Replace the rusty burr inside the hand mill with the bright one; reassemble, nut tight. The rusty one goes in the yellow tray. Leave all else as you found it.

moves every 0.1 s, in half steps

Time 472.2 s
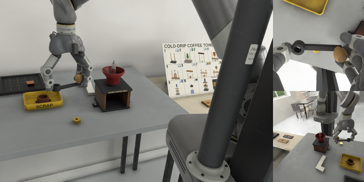C525 R449585442500600500575500567106t500432675i530552678m500561678r470552678e529479399

R544392529500516498500
R557400537500516498500i500501500
R569414547500518498500
R582428555500520498500
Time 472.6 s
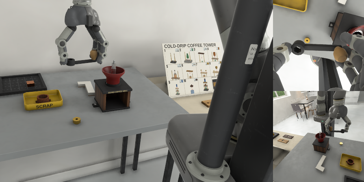C525 R462565450500600501583500556106t500432675i530553678m500561678r470552678e541472397

R594448561500518498500
R598466564500518498500
R598486564500514498500
R596502563500512498500
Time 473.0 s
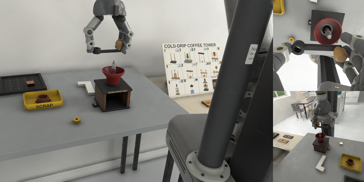C525 R484559464501600500589499546106t500432675i530553678m500561678r470552678e552468397

R584516555500508498500
R566522543500506500500
R541524527
R522520512500502498500
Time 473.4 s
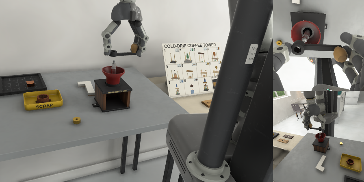C525 R496564472500600500591500542106t500432675i530553678m500561678r470552678e556467398

R507512505
hold
hold
hold
R498504498503500495500
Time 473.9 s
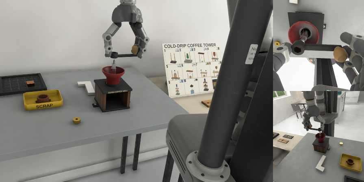C525 R497565473501600500591499542106t500432675i530553678m500561678r470552678e555468399

R498512498507500491500
R495516497506500487500
R496516499506500487500
R498512500
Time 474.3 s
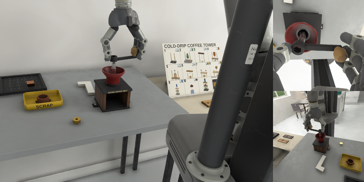C525 R496568473510599504590490541106t500432675i530553678m500561678r470552678e552469399

R500508498
R502504498500500500500
R502504500
hold
